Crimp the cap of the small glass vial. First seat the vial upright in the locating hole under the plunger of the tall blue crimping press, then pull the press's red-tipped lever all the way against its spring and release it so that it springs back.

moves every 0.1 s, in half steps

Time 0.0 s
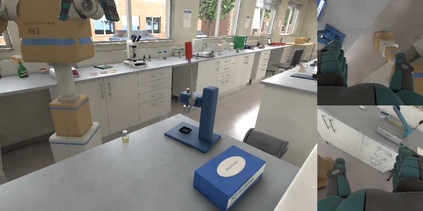C524 R258570379569556454460476412156t500404681i543593684m514593684r486593684l457593684e234535491 L436491434500600499400500508156t500597680i543407683m514407683r486407683l457407683e464405511

R503496504 L503498505t500499500i500501500m500501500r500501500l500501500
L503502504500498502500t500494500i500506500m500506500r500506500l500506500
L504510497501494506500t500488500i500512500m500512500r500512500l500512500
R500496502 L504526489502486512500t500488500i500512500m500512500r500512500l500512500
L502542481504478520500t500489500i500511500m500511500r500511500l500511500
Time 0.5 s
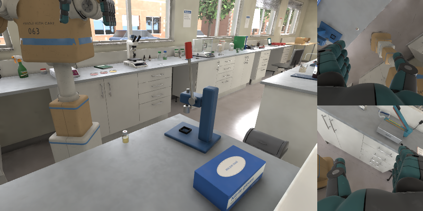C524 R257570379569556454460476411156t500404681i543593684m514593684r486593684l457593684e234535491 L435495431494600501400494501142t500586681i543418684m514418684r486418684l457418684e466407508

L503556477505470525500t500490499i500511500m500511500r500511500l500511500
L505562473506466527500t500490500i500511500m500511500r500511500l500511500
L505564474506464527500t500490500i500511500m500511500r500511500l500511500
L505562476504462528500t500490500i500511500m500511500r500511500l500511500
L504562479502462528500t500490500i500511500m500511500r500511500l500511500
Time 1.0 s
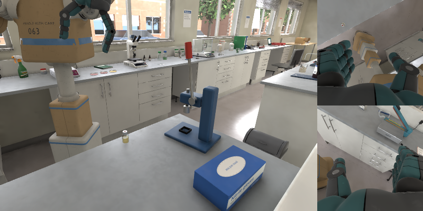C524 R258570379569556454460476411156t500404681i543593684m514593684r486593684l457593684e234535491 L435513422467594500411469467114t500573681i543434684m514434684r486434684l457434684e478420499

L504560481502462528500t500490500i500511500m500511500r500511500l500511500
L505558485502462528500t500490500i500511500m500511500r500511500l500511500
L507558486501462526500t500490500i500511500m500511500r500511500l500511500
L508554490501462526500t500490500i500511500m500511500r500511500l500511500
L509552492501462526500t500490500i500512500m500512500r500512500l500512500
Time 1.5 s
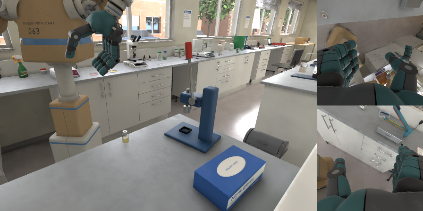C524 R258570379569556454460476411156t500404681i543593684m514593684r486593684l457593684e233535491 L437531416444582486441449438085t500561681i543450684m514450684r486450684l457450684e491438498

L509550496501462526500t500490500i500512500m500512500r500512500l500512500e535566522
L510548498501460524500t500489500i500505500m500505500r500505500l500505500e542586534
L508544500499460525500t500489500i500506500m500506500r500506500l500506500e523552524
L511540504498460523500t500489500e509522513
L513538505500460522500t500498499i500503499m500503499r500503499l500503499e513540526
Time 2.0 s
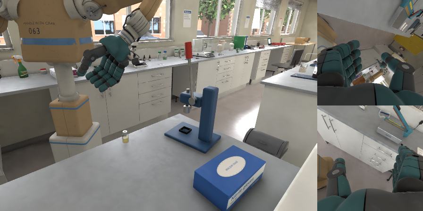C524 R258570379569556454460476411156t500404681i543593684m514593684r486593684l457593684e234535491 L440546413436567463482439423062t500548681i543460684m514460684r486460684l457460684e498454505

L511536506500460522500t500489498i500507499m500507499r500507499l500507499
L512534508500460522500t500496500i500501500m500501500r500501500l500501500
L514532509498460523500t500493499i500503500m500503500r500503500l500503500
L516530511498460523500t500498500i500498500m500498500r500498500l500498500
L515528511500460522500i500498500m500498500r500498500l500498500
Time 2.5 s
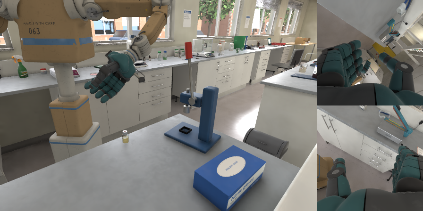C524 R258570379569556454460476411156t500404681i543593684m514593684r486593684l457593684e234535491 L444557413441552438526440425054t500542680i543463683m514463683r486463683l457463683e503476520

L515524511502458522500
L515522513502458522500
L517522515500458520500
L520522518500458520500
L518520521502458522500
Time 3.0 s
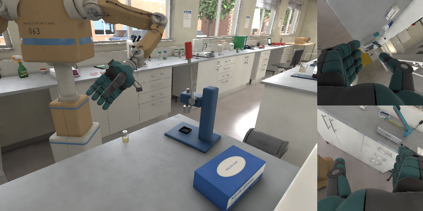C524 R258570379569556454460476411156t500404681i543593684m514593684r486593684l457593684e234535490 L448566416461542418566450443055t500542680i543461683m514461683r486461683l457461683e498497538

L518520521504458522500
L518518519504458522500
L518520519504460522500
L518522521504460522500
L517522521504458522500
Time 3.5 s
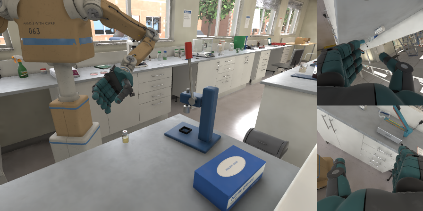C524 R258570379569556454460476411156t500404681i543593684m514593684r486593684l457593684e234535490 L453573420488540409592469474055t500542680i543461683m514461683r486461683l457461683e485517554

L516522519506458521500
L514522518507460523500
L511524516507460523500
L511526516506458521500
L509526516508458521500
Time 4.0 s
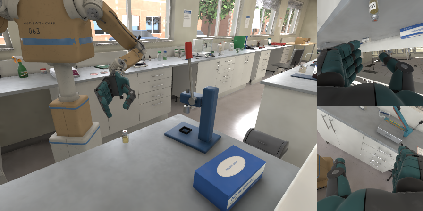C524 R258570379569556454460476412156t500404681i543593684m514593684r486593684l457593684e234535490 L457581425516546412599490512055t500542680i543461683m514461683r486461683l457461683e465536563

L507526517508458521500
L505526515508458521500
L503526514511460522500
L501528514510460520500
L499528515510460518500
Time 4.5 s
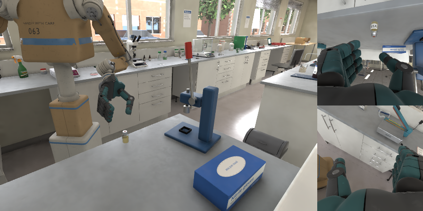C524 R258570379569556454460476412156t500404681i543593684m514593684r486593684l457593684e234535490 L458589429538558428587505550055t500542680i543461683m514461683r486461683l457461683e441552560

L498522513509468514500
L500514508506478511500
L501508506504486507500
L503504505503492504500
L503502505502494502500
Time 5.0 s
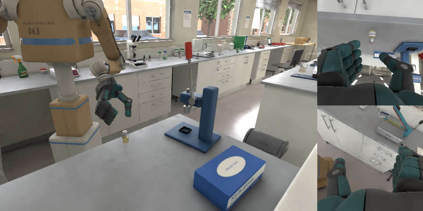C524 R258570379569556454460476412156t500404681i543593684m514593684r486593684l457593684e234535490 L457593431544564438577509564055t500542680i543461683m514461683r486461683l457461683e432557555

hold
hold
hold
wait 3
L505496503
hold
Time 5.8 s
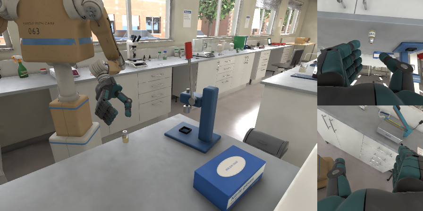C524 R257570379569556454460476411156t500404681i543593684m514593684r486593684l457593684e234535490 L457592431545565438576509564055t500542680i543461683m514461683r486461683l457461683e431558554

hold
hold
L505516497
L509536492t500493499i500503500m500503500r500503500l500503500
L514548487t500498500i500502500m500502500r500502500l500502500
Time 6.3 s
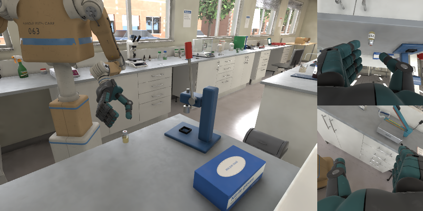C524 R257570379569556454460476411156t500404681i543593684m514593684r486593684l457593684e234535490 L458596430545565438576509564054t500542680i543461683m514461683r486461683l457461683e431558553

L516550487t500494500i500502500m500502500r500502500l500502500
L514540487t500485497i500507499m500507499r500507499l500507499
L514526487t500498500i500501500m500501500r500501500l500501500
L514518487t500491498i500505499m500505499r500505499l500505499
L514516487t500506501i500499500m500499500r500499500l500499500
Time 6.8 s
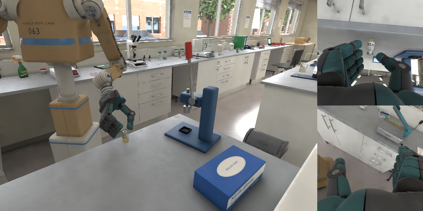C524 R257570379569556454460476411156t500404681i543593684m514593684r486593684l457593684e234535490 L462607425545564438576509564041t500533679i543466683m514466683r486466683l457466683e434559549

L515514485
L513510485i500498501m500498501r500498501l500498501
L509504492t500504501
L504500499
hold
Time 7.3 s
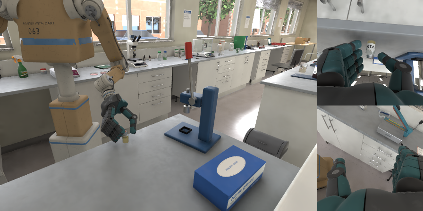C524 R258570379569556454460476411156t500404681i543593684m514593684r486593684l457593684e234535490 L464609422545564438576509564047t500538680i543465684m514465684r486465684l457465684e437559546

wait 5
L500498502
hold
hold
hold
Lt500495500i500506500m500506500r500506500l500506500
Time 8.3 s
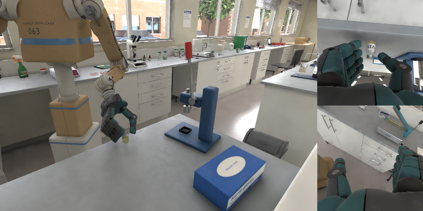C524 R257570379569556454460476411156t500404681i543593684m514593684r486593684l457593684e234535490 L464609422545564438576509564048t500538680i543465684m514465684r486465684l457465684e437559546

Lt500489500i500512500m500512500r500512500l500512500
Lt500488500i500513500m500513500r500513500l500513500
Lt500488500i500513500m500513500r500513500l500513500
Lt500489500i500506500m500506500r500506500l500506500
Lt500495500i500505500m500502500r500505500l500505500
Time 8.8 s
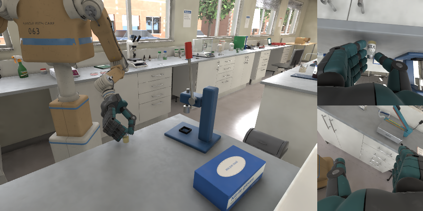C524 R257570379569556454460476411156t500404681i543593684m514593684r486593684l457593684e234535490 L464609422545564438576509564022t500527681i543479684m514479684r486479684l457479684e437559546

Lt500491496i500504498m500504498r500504498l500504498
Lt500481491i500509496m500509496r500509496l500509496
L502490502t500474488i500511495m500512495r500511495l500511495
L504470501i500511496r500511496l500511496
L513458502498498500500t500475489i500512496m500512496r500511496l500511496
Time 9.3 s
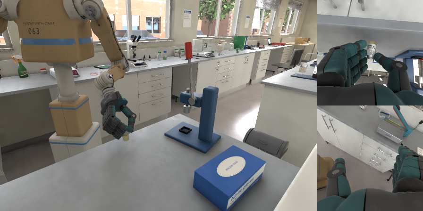C524 R257570379569556454460476411156t500404681i543593684m514593684r486593684l457593684e234535490 L465605422545564438576509565019t500525679i543480683m514480683r486480683l457480683e438559546

L523458503500490500500t500475489r500512496l500512496
L539468502500480500500
L555476497500472498500
L561486498501466496500
L555490499501464496500
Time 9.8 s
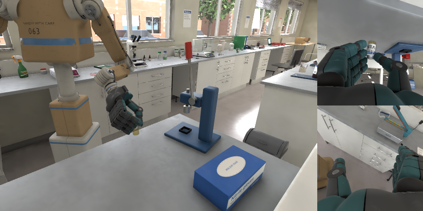C524 R258570379569556454460476411156t500404681i543593684m514593684r486593684l457593684e234535490 L477599422559564451559508580019t500525679i543480683m514480683r486480683l457480683e447558538

L551494502502464498500
L554494503500464498500
L560496504499464496500
L566498505501464496500
L573500506502464498500
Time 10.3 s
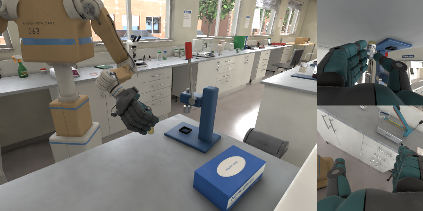C524 R258570379569556454460476412156t500404681i543593684m514593684r486593684l457593684e234535491 L494598423574562474528506596019t500525679i543480683m514480683r486480683l457480683e453558524

L577502507502464498500
L580502510502466498500
L580500510500468498500
L569500509500474498500
L546500507500482498500
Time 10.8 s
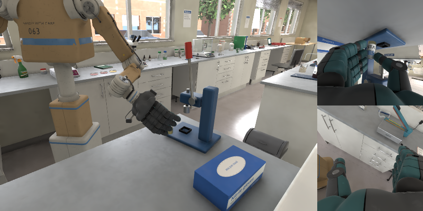C524 R258570379569556454460476411156t500404681i543593684m514593684r486593684l457593684e234535491 L515599425580560497499506600019t500525679i543480683m514480683r486480683l457480683e464552511

L524498505500490498500
hold
L500496502
hold
hold
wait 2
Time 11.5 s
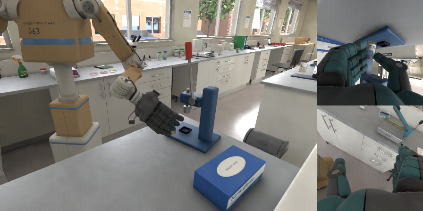C524 R258570379569556454460476411156t500404681i543593684m514593684r486593684l457593684e233535491 L517599425580559499497506600019t500525679i543480683m514480683r486480683l457480683e465551509

hold
L497496505
hold
L498496502
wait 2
L517498515
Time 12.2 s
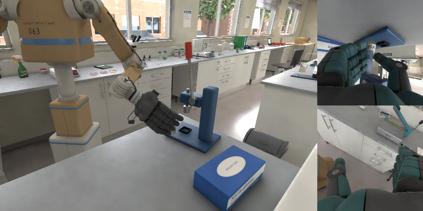C524 R258570379569556454460476411156t500404681i543593684m514593684r486593684l457593684e234535491 L517599426580559499497506600019t500525679i543480683m514480683r486480683l457480683e465551509

L535500530
L544502538m500513495
L547500540
L544500536
L537498531
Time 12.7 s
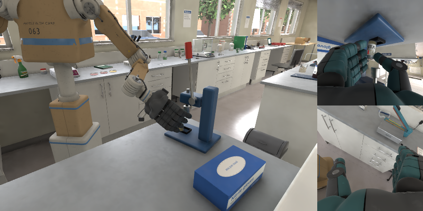C524 R258570379569556454460476411156t500404681i543593684m514593684r486593684l457593684e233535491 L528600434580559499497506600019t500525679i543480683m514480683r486480683l457480683e473545517

L529496525
L525496522
L515496513
L504496507
hold
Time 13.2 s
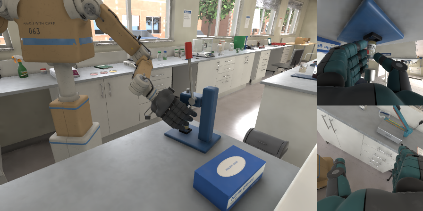C524 R258570379569556454460476411156t500404681i543593684m514593684r486593684l457593684e234535491 L534600438580559499497506600019t500525679i543480683m514480683r486480683l457480683e477541520

hold
hold
hold
L498498502
L498500502498500502500
L501504504497500505500
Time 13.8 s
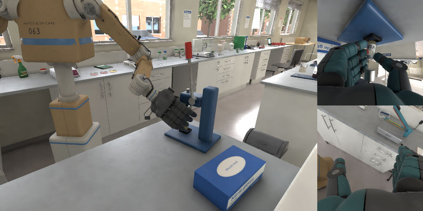C524 R258570379569556454460476411156t500404681i543593684m514593684r486593684l457593684e234535491 L533601438580560499497507600019t500525679i543480683m514480683r486480683l457480683e477541520

L501506506495500505500
L501508506495500505500
L501508506495500505500
L501506504495500505500
L501504504497500505500
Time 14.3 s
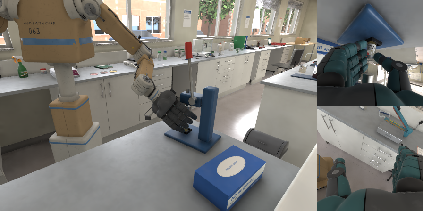C524 R258570379569556454460476411156t500404681i543593684m514593684r486593684l457593684e234535491 L534604439577564496496511599019t500525679i543480683m514480683r486480683l457480683e479539522

L501502504
L501500504498500502500
L498498502
hold
hold
Lt500487496i500506498m500507498r500506498l500506498
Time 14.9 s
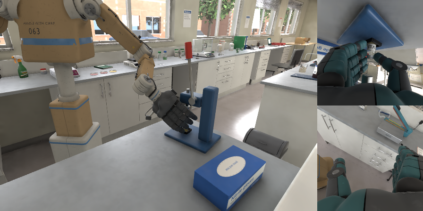C524 R258570379569556454460476411156t500404681i543593684m514593684r486593684l457593684e234535491 L534604439576565495496512599019t500525679i543480683m514480683r486480683l457480683e479539522

Lt500501500i500501500m500501500r500501500l500501500
Li500499500m500499500r500499500l500499500
Lt500501500i500498500m500498500r500498500l500498500
Lt500501500i500497500m500497500r500497500l500497500
Lt500502500i500497500m500497500r500497500l500497500
Lt500510500i500490500m500489500r500490500l500490500
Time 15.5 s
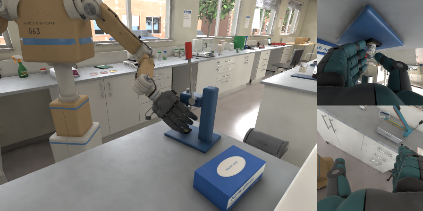C524 R258570379569556454460476411156t500404681i543593684m514593684r486593684l457593684e234535490 L534604439576565495496512599025t500528680i543477684m514477684r486477684l457477684e479539522

Lt500514501i500489500m500488500r500489500l500489500
Lt500512501m500491500
Lt500505501
Lt500501500
Lt500499500
L490496502
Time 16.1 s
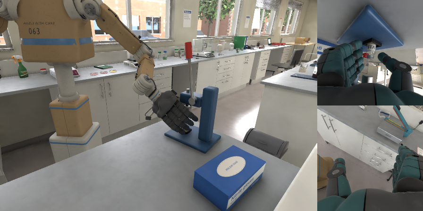C524 R258570379569556454460476411156t500404681i543593684m514593684r486593684l457593684e234535491 L534604439576565495496512599047t500538680i543466684m514466684r486466684l457466684e479539522

L476494503
L462492502
L449488500
L437488500500500498500
L427488501
